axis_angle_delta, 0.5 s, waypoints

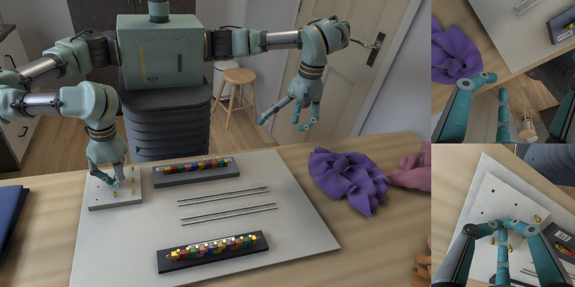R 434 -182 48, 0 0 -100, 1 100 0, 4, tips 0 -11 146, 8 4 147, -9 5 146. L 427 334 162, 0 0 -100, -1 -100 0, 86, tips 0 111 126, 18 -10 146, -18 -10 147. Base. Camera 987 -84 584, -75 24 -62, 26 96 6

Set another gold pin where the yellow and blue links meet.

right position: -0.1 2.9 4.1; gripper: 0.0; thumb: 0.0 0.6 -0.3; index: -0.9 -0.4 -0.6; middle: 0.9 -0.5 -0.5
left position: 0.0 0.0 0.0; gripper: 8.6; thumb: 0.0 0.1 -0.1; index: 0.1 0.0 0.0; middle: -0.1 0.0 0.1
base: 0.0 0.0 0.0
